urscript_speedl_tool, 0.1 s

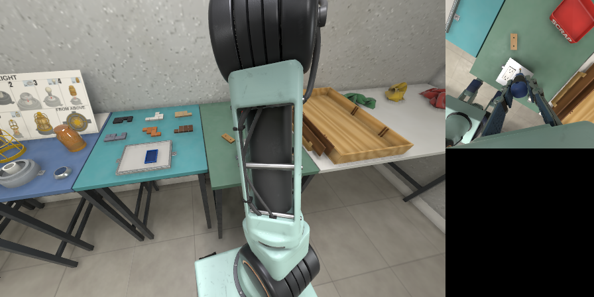R 135 326 538, -3 100 1, 51 1 86, 31. Base. Camera 549, 0 71 70, 100 0 0

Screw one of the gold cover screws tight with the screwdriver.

speedl(in_tool([0.005, 0.007, 0.000, 0.08, -0.03, -2.20]), a=5)
rq_move(253)
set_base([0.000, 0.000, 0.00])
